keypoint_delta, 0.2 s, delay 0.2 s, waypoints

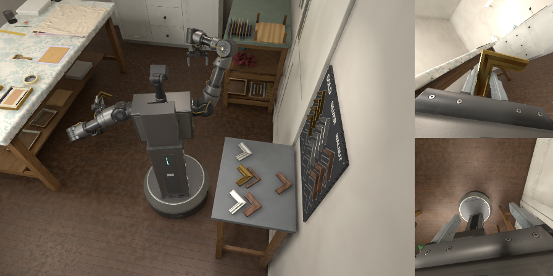R -76 1119 1518, 0 100 0, 100 0 7, 110. L -873 1469 1558, -22 -18 96, 65 71 28, 29. Base. Camera 2198, -1 79 62, 100 1 0

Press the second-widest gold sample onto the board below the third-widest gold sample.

R500500500 L500499500481479492519519508 B500500500
